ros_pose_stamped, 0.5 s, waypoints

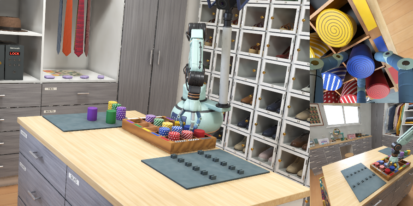R 338 409 74, 1 -1 -100, -49 87 -1, 60, tips 0 -38 146, 32 19 146, -33 19 146. Base. Camera 1680 1922 601, -58 -79 -20, -81 57 10
pose: {position: {x: 0.3377, y: 0.4088, z: 0.0745}, orientation: {x: -0.254, y: 0.967, z: -0.005, w: 0.006}}
gripper: {position: 0.0596}
thumb: {thumb_x: 0.0000, thumb_y: -0.0378, thumb_z: 0.1460}
index: {index_x: 0.0324, index_y: 0.0188, index_z: 0.1458}
middle: {middle_x: -0.0330, middle_y: 0.0189, middle_z: 0.1461}
base: {forward: 0.0000, left: 0.0000, turn_left: 0.000}

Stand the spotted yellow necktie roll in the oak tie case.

pose: {position: {x: 0.3407, y: 0.3943, z: 0.1145}, orientation: {x: -0.250, y: 0.968, z: -0.005, w: 0.006}}
gripper: {position: 0.0638}
thumb: {thumb_x: 0.0000, thumb_y: -0.0403, thumb_z: 0.1470}
index: {index_x: 0.0345, index_y: 0.0197, index_z: 0.1467}
middle: {middle_x: -0.0344, middle_y: 0.0202, middle_z: 0.1471}
base: {forward: 0.0001, left: 0.0000, turn_left: 0.000}
